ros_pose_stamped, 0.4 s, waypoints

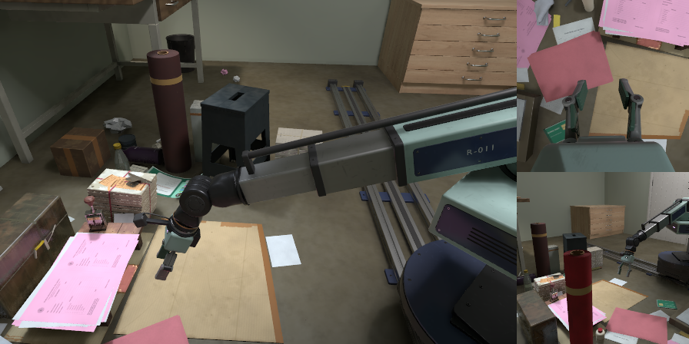R 578 578 298, 24 39 -89, 86 -50 2, 54. Base. Camera 7 774 958, 62 -55 -56, -65 -76 2
pose: {position: {x: 0.5783, y: 0.5783, z: 0.2978}, orientation: {x: -0.841, y: -0.486, z: -0.210, w: 0.112}}
gripper: {position: 0.0536}
base: {forward: 0.0000, left: 0.0000, turn_left: 0.000}

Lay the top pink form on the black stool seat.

pose: {position: {x: 0.7028, y: 0.6106, z: 0.2347}, orientation: {x: -0.850, y: -0.410, z: -0.299, w: 0.139}}
gripper: {position: 0.0443}
base: {forward: 0.0002, left: -0.0002, turn_left: 0.000}
